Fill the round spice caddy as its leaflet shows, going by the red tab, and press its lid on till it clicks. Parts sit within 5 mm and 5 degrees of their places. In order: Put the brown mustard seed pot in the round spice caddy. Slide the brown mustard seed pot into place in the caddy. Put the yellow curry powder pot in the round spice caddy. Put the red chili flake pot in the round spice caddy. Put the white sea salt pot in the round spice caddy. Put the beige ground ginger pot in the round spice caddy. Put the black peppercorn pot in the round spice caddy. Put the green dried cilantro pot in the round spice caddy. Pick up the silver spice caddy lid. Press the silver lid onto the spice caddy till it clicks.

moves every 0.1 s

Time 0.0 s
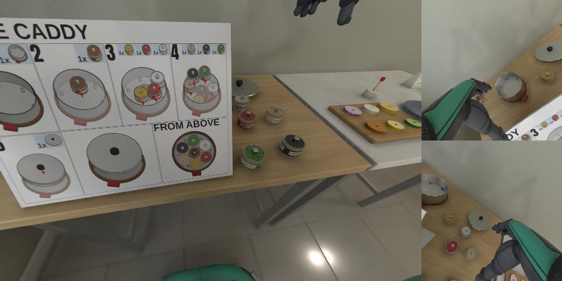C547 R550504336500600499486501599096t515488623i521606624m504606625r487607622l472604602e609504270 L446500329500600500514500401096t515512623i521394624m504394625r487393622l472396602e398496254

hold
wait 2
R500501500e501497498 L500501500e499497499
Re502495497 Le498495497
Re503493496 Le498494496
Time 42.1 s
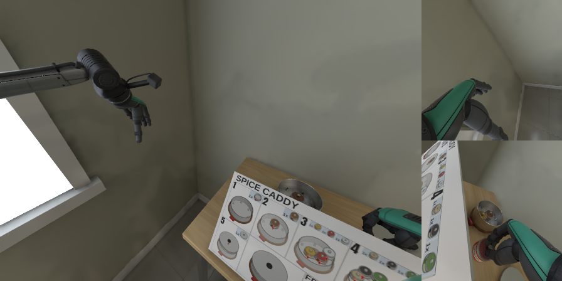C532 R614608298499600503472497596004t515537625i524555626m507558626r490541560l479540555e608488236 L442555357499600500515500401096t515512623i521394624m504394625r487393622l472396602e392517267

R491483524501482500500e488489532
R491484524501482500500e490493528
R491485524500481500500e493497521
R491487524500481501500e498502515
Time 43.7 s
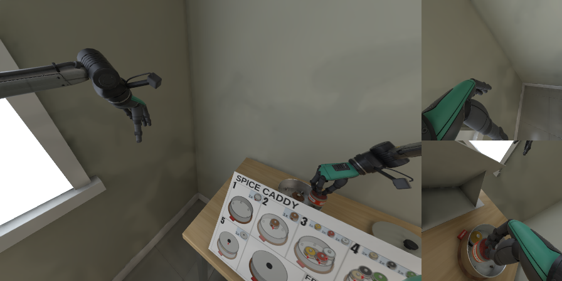C532 R606613338496600500404496527004t515537625i524555626m507558626r490541560l479540555e609510277 L442555357500600500515500401096t515512623i521394624m504394625r487393622l472396602e392517266

R499509504501496500500
R500503501
hold
hold
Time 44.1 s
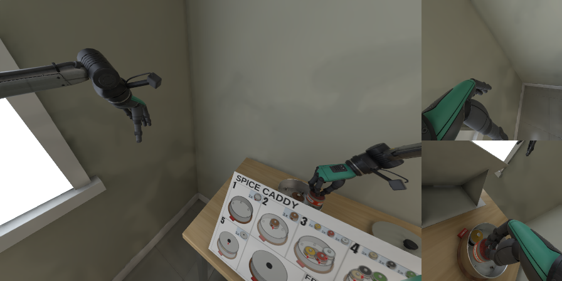C532 R606614339496600501403496525004t514537625i524554626m506557626r490541560l479540554e609513279 L442555357500600500515500401096t515512623i521394624m504394625r487393622l472396602e392517267

hold
hold
R500501500
R500503499501500499500
R501506498
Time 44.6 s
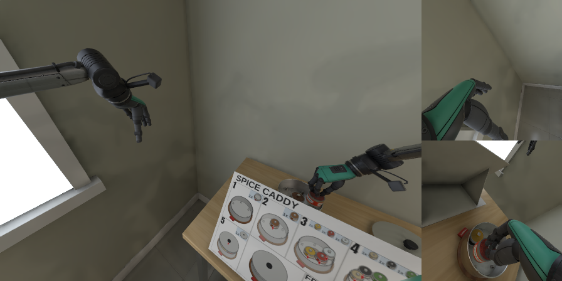C532 R607616339497600501403497525004t514537625i524554626m506557626r490541560l479540554e609513279 L442555357500600500515500401096t515512623i521394624m504394625r487393622l472396602e392517267

R501508497501500499500
R502509498
R501510499
R501511499
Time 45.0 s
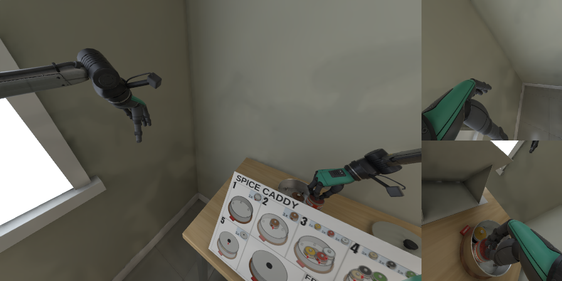C532 R607620338498600502403497525004t514537625i524554626m506557626r490541560l479540554e610515279 L442555357500600500515500401096t515512623i521394624m504394625r487393622l472396602e392517267

R500512499
R499514499e500509505
R498515500e498509507
R499515500
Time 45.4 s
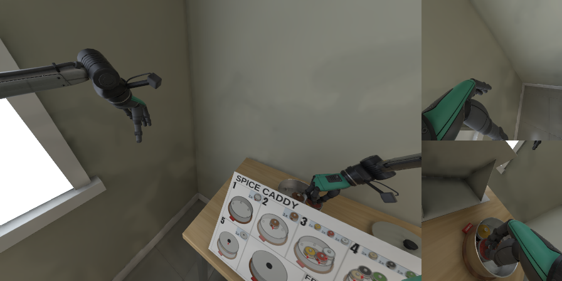C532 R607626338498600502403497525004t514537625i524554626m506557626r490541560l479540554e610519281 L442555357500600500515500401096t515512623i521394624m504394625r487393622l472396602e392517267

R499515500
R500512500
R500509499
R500505499
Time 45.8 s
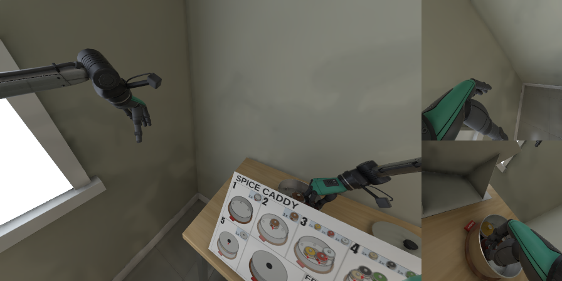C532 R607631338498600502403497525004t514537625i524554626m506557626r490541560l479540554e610523282 L442555357500600500515500401096t515512623i521394624m504394625r487393622l472396602e392517267

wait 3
Rt500505499i500499500m500497499
Rt500502500m500499500
Rt500499500i500501500m500501500
Rt500498500m500501500
Rt500498500i500502500m500502500
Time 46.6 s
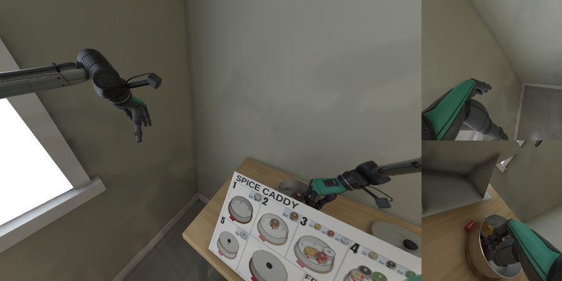C532 R607631338498600502403497525007t514536625i524555626m506559626r490541560l479540554e610524283 L442555357500600500515500401096t515512623i521394624m504394625r487393622l472396602e392517267

Rt500497500i500503500m500503500
Rt500495500i500504500m500504500
Rt500495500m500502500
Rt500495500m500500499
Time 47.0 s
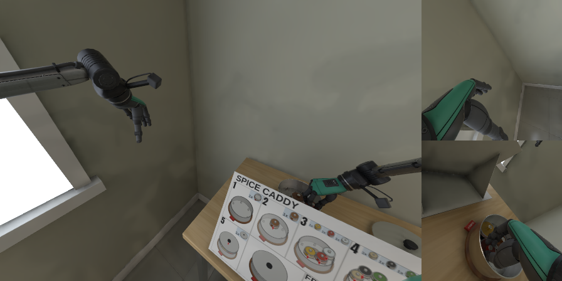C532 R607631338498600502403497525013t514533624i524559626m506562626r490541560l479540554e610524283 L442555357500600500515500401096t515512623i521394624m504394625r487393622l472396602e392517267

Rt500496500m500499500
R500498500m500499500
R501488500t500497500
R502477498500501500500
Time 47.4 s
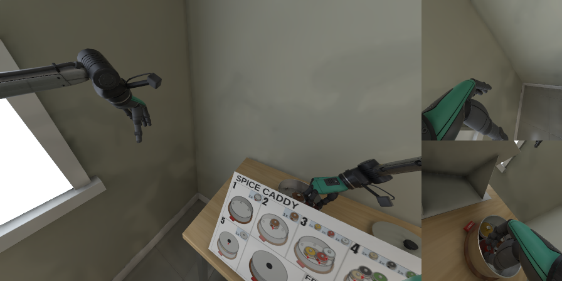C532 R607628338498600502403497525016t514529624i524560626m506561626r490541560l479540554e610522282 L442555357500600500515500401096t515512623i521394624m504394625r487393622l472396602e392517267

R507471488500507500500t500500501i500502500r500500502l500500501
R514472477500514501500t501503500i500501500l500499502
R518478470500517501500l501498503
R519484468499518501500r500500502l501499503
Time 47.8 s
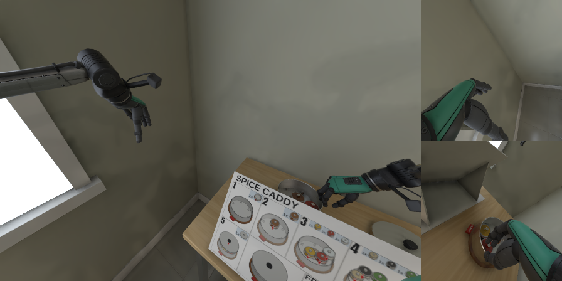C532 R613618328498600503410497544015t515531624i524561626m506561626r490541562l479538557e613511271 L442555357500600500515500401096t515512623i521394624m504394625r487393622l472396602e392517267

R519487470499519501500l500500502e500476476
R519488472499519500500t500501500r500500502e498478478
R518489473499518500500r499500502l500500501e498481478
R517492473499518500500l500500501e498484479
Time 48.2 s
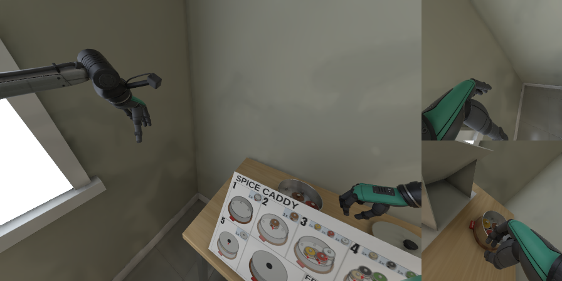C532 R621613316498600503426496567014t515532624i524561626m506561626r490541565l479539559e613501260 L442555357500600500515500401096t515512623i521394624m504394625r487393622l472396602e392517267

R518497473500518500500r500500502l500500501e499488481
R519504472500518500500e502494481
R519509473499519500500
R519513474499519501500
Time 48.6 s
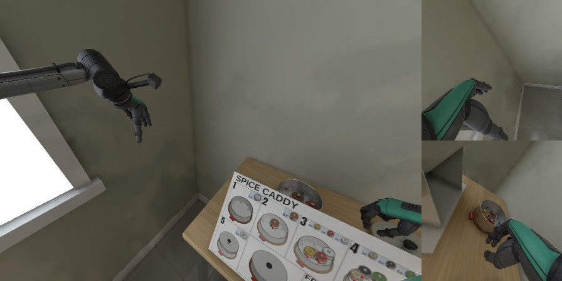C532 R629615305498600503447496585014t515533624i524561626m506561626r490541566l478539559e614498252 L442555357500600500515500401096t515512623i521394624m504394625r487393622l472396602e392517267

R519515474500518500500
R520516473500518500500
R521517472500518500500
R522518471500518500500
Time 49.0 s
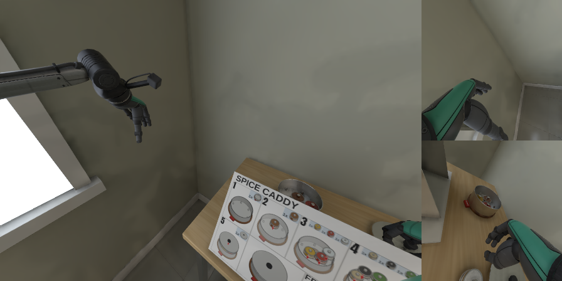C532 R638622293499600504471496596014t515533624i524561626m506561626r490541566l478539559e617502244 L442555357500600500515500401096t515512623i521394624m504394625r487393622l472396602e392517267

R521518471500516500500
R520517474500514500500
R515515480500510500500
R510513487500507500500
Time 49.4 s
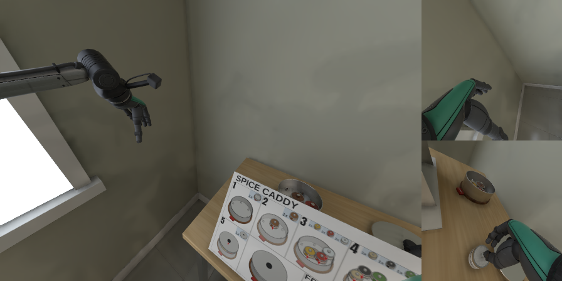C532 R645629283499600504490495599014t515533624i524561626m506561626r490541566l478539559e620507239 L442555357500600500515500401096t515512623i521394624m504394625r487393622l472396602e392517267

R505508493
R502503497500502499500
hold
hold
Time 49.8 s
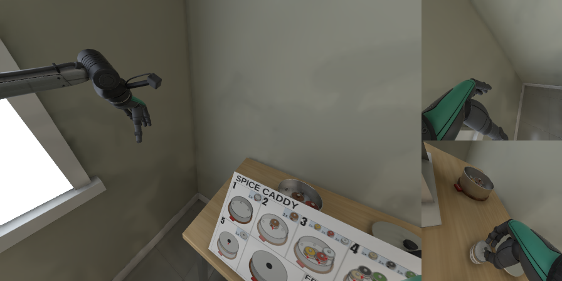C532 R646630282500600505492495600014t515533624i524561626m506561626r490541566l478539559e621508238 L442555357500600500515500401096t515512623i521394624m504394625r487393622l472396602e392517267

hold
hold
hold
R500499501
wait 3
R500505500t500498500i500502500m501502500
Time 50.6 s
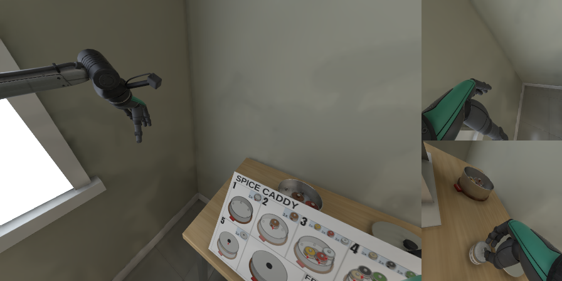C532 R646630282500600505492495600014t515533624i524561626m506561626r490541566l478539559e621508238 L442555357500600500515500401096t515512623i521394624m504394625r487393622l472396602e392517267

R500510501499500500500
R500512501t500499500
R500510500
R500507500
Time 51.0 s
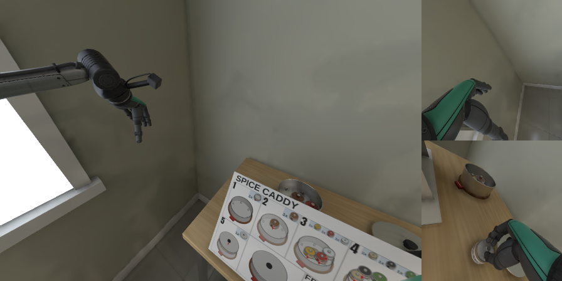C532 R646634282500600504492496600017t515531624i524563626m507563626r490541566l478539559e622512239 L442555357500600500515500401096t515512623i521394624m504394625r487393622l472396602e392517267

R500505499
hold
hold
hold
Rt500505500i500494500m500494500
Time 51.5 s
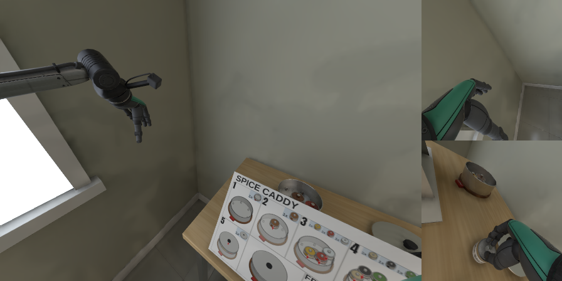C532 R646636282500600504492496600017t515531624i524562626m507563626r490541566l478539559e623513239 L442555357500600500515500401096t515512623i521394624m504394625r487393622l472396602e392517267

hold
R500500500t500505500i500493500m500494500
Rt500505500i500493500m500494500
Rt500501499i499496499m499498499
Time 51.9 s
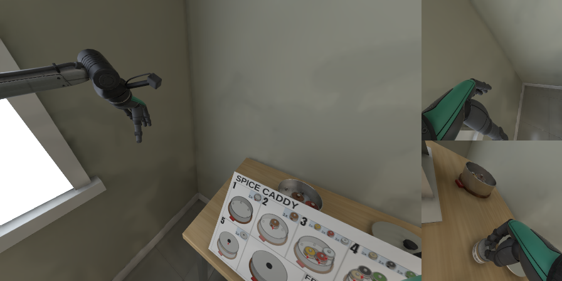C532 R646636282500600504492496600006t515535625i525554627m507557627r490541566l478539559e623513239 L442555357500600500515500401096t515512623i521394624m504394625r487393622l472396602e392517267

Rt501506498m499497498r500500498l501501499
R499495502r500500497l501501498
R498486505500499500500t501506498i500500499l501500497
R495478513500497500500t500505499i500499499r500500497l500500498
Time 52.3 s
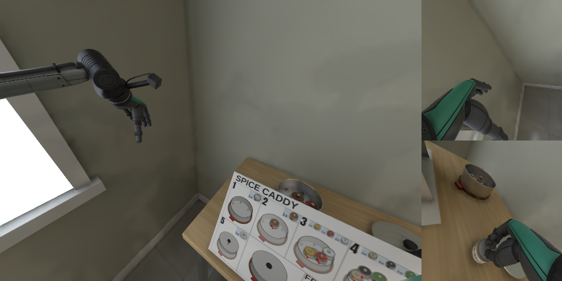C532 R645632284500600503491497600005t515536624i524555626m506557626r490541563l479539557e622511239 L442555357499600500515500401096t515512623i521394624m504394625r487393622l472396602e391517267

R489474526500494501500t500504499r500500497l500500498
R485474538500491501500i499498499
R483475545500488500500
R482476547500488500500r500501499l500501499
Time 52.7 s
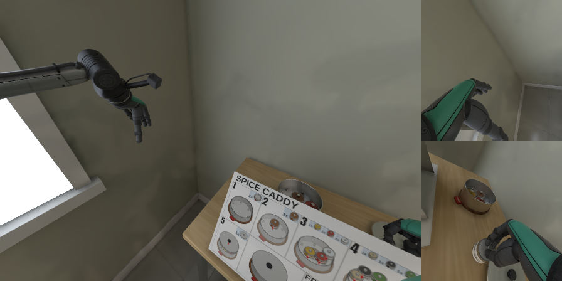C532 R639622300499600503477497597005t515536624i524555625m506557626r490541561l479540555e619504244 L442555357500600500515500401096t515512623i521394624m504394625r487393622l472396602e392517267

R482476548500491500500
R482476548501495500500t499505499
R481475548501499500500
R480477547500503500500
